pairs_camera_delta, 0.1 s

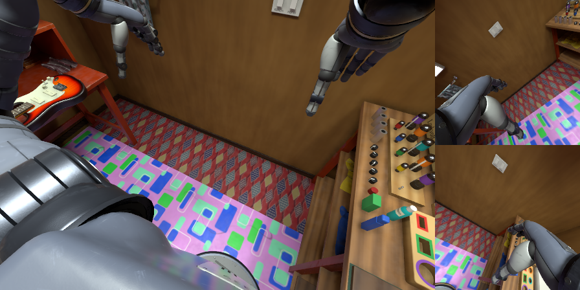R 182 -97 325, 0 60 80, 54 -68 50, 96, tips 15 -12 123, 21 106 124, 4 106 125, -13 107 122, -28 104 102. L -178 -197 439, 0 60 80, -54 68 -50, 96, tips 15 12 123, 21 -106 124, 4 -106 125, -13 -107 122, -28 -104 102. Base. Head 33 53. Camera 1493, 0 -60 -80

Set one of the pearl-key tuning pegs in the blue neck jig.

R: position x=+2 y=-1 z=+1 rotation rx=-0.1 ry=-0.1 rz=+0.1 | L: position x=+3 y=-1 z=+2 rotation rx=-0.1 ry=-0.1 rz=+0.1 | base forward=+0 left=+0 turn_left=-3.3
